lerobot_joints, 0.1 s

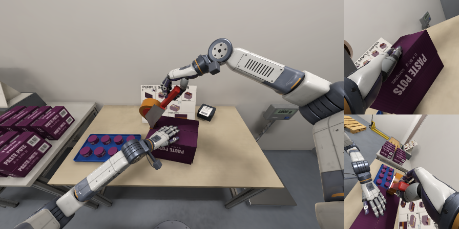R joints 97 36 -80 93 121 -57 -24, 526 0 423, -5 27 -96, 19 95 25, 19, tips 16 36 124, 21 69 125, 4 72 124, -12 63 121, -28 65 110. L joints 17 31 -43 123 22 -54 17, 473 27 144, 27 -23 -93, -71 60 -36, 30, tips 56 -104 74, 27 -143 97, 4 -153 102, -18 -145 98, -40 -123 85. Torso joints 751. Base. Head 0 43. Camera 129 0 688, 73 0 -68, 0 -100 0
{"right_j1.pos": 96.6, "right_j2.pos": 35.8, "right_j3.pos": -80.5, "right_j4.pos": 92.9, "right_j5.pos": 121.2, "right_j6.pos": -57.0, "right_j7.pos": -24.0, "right_grip.pos": 20, "right_thumb_x.pos": 16.0, "right_thumb_y.pos": 36.1, "right_thumb_z.pos": 123.7, "right_index_x.pos": 21.5, "right_index_y.pos": 68.5, "right_index_z.pos": 125.3, "right_middle_x.pos": 4.2, "right_middle_y.pos": 71.9, "right_middle_z.pos": 124.4, "right_ring_x.pos": -12.5, "right_ring_y.pos": 62.9, "right_ring_z.pos": 121.3, "right_little_x.pos": -27.6, "right_little_y.pos": 64.7, "right_little_z.pos": 109.5, "left_j1.pos": 17.4, "left_j2.pos": 31.4, "left_j3.pos": -42.8, "left_j4.pos": 122.9, "left_j5.pos": 21.9, "left_j6.pos": -53.9, "left_j7.pos": 17.2, "left_grip.pos": 31, "left_thumb_x.pos": 55.8, "left_thumb_y.pos": -103.5, "left_thumb_z.pos": 74.0, "left_index_x.pos": 26.5, "left_index_y.pos": -143.0, "left_index_z.pos": 97.1, "left_middle_x.pos": 4.1, "left_middle_y.pos": -153.3, "left_middle_z.pos": 102.0, "left_ring_x.pos": -17.9, "left_ring_y.pos": -144.5, "left_ring_z.pos": 97.7, "left_little_x.pos": -40.1, "left_little_y.pos": -123.1, "left_little_z.pos": 85.1, "t1.pos": 750.9, "forward.pos": 0.0, "left.pos": 0.0, "turn_left.pos": 0.0, "pan.pos": 0.0, "tilt.pos": 42.9}

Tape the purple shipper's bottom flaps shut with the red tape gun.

{"right_j1.pos": 93.2, "right_j2.pos": 41.0, "right_j3.pos": -78.5, "right_j4.pos": 95.7, "right_j5.pos": 122.5, "right_j6.pos": -56.9, "right_j7.pos": -27.5, "right_grip.pos": 4, "right_thumb_x.pos": 22.3, "right_thumb_y.pos": 63.8, "right_thumb_z.pos": 111.6, "right_index_x.pos": 20.1, "right_index_y.pos": 42.5, "right_index_z.pos": 116.1, "right_middle_x.pos": 4.5, "right_middle_y.pos": 57.5, "right_middle_z.pos": 120.0, "right_ring_x.pos": -12.5, "right_ring_y.pos": 63.6, "right_ring_z.pos": 121.2, "right_little_x.pos": -27.6, "right_little_y.pos": 64.6, "right_little_z.pos": 109.5, "left_j1.pos": 19.2, "left_j2.pos": 30.9, "left_j3.pos": -43.9, "left_j4.pos": 121.0, "left_j5.pos": 24.1, "left_j6.pos": -57.5, "left_j7.pos": 16.9, "left_grip.pos": 15, "left_thumb_x.pos": 55.7, "left_thumb_y.pos": -103.2, "left_thumb_z.pos": 74.3, "left_index_x.pos": 25.9, "left_index_y.pos": -139.2, "left_index_z.pos": 101.1, "left_middle_x.pos": 4.8, "left_middle_y.pos": -134.0, "left_middle_z.pos": 118.4, "left_ring_x.pos": -17.7, "left_ring_y.pos": -141.6, "left_ring_z.pos": 100.7, "left_little_x.pos": -40.2, "left_little_y.pos": -123.0, "left_little_z.pos": 85.2, "t1.pos": 750.1, "forward.pos": 0.0, "left.pos": 0.1, "turn_left.pos": 0.0, "pan.pos": 0.1, "tilt.pos": 42.9}
